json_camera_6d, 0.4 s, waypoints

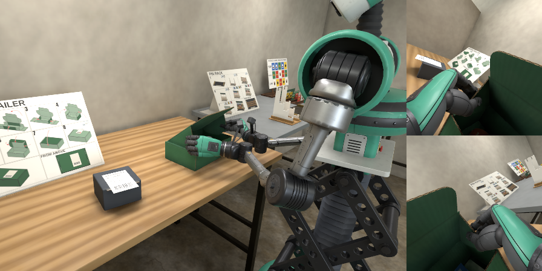R 92 -44 1249, -89 0 45, 36 -61 70, 0, tips 20 41 123, 22 54 127, 2 47 123, -11 44 119, -27 88 110. L -53 16 1067, -69 -8 72, 71 14 69, 0, tips 18 -39 123, 21 -53 126, 5 -48 124, -12 -47 119, -27 -49 109. Base. Camera 1308, 6 -93 -36
{"right": {"position": [0.092, -0.044, 1.249], "rotation": [-0.275, -0.789, -0.549, 0.361, -0.614, 0.702], "gripper": 0.000, "thumb": [0.020, 0.041, 0.123], "index": [0.022, 0.054, 0.127], "middle": [0.002, 0.047, 0.123], "ring": [-0.011, 0.044, 0.119], "little": [-0.027, 0.088, 0.110]}, "left": {"position": [-0.053, 0.016, 1.067], "rotation": [0.160, -0.986, 0.038, 0.711, 0.142, 0.689], "gripper": 0.000, "thumb": [0.018, -0.039, 0.123], "index": [0.021, -0.053, 0.126], "middle": [0.005, -0.048, 0.124], "ring": [-0.012, -0.047, 0.119], "little": [-0.027, -0.049, 0.109]}, "base": [0.000, 0.000, 0.000]}

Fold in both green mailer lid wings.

{"right": {"position": [0.090, -0.039, 1.250], "rotation": [-0.292, -0.786, -0.544, 0.342, -0.617, 0.708], "gripper": 0.001, "thumb": [0.020, 0.038, 0.123], "index": [0.022, 0.057, 0.127], "middle": [0.002, 0.050, 0.123], "ring": [-0.011, 0.046, 0.119], "little": [-0.027, 0.090, 0.109]}, "left": {"position": [-0.053, 0.019, 1.072], "rotation": [0.157, -0.986, 0.053, 0.722, 0.151, 0.675], "gripper": 0.000, "thumb": [0.018, -0.037, 0.123], "index": [0.022, -0.054, 0.126], "middle": [0.005, -0.050, 0.123], "ring": [-0.012, -0.049, 0.119], "little": [-0.027, -0.051, 0.109]}, "base": [0.000, 0.000, 0.000]}
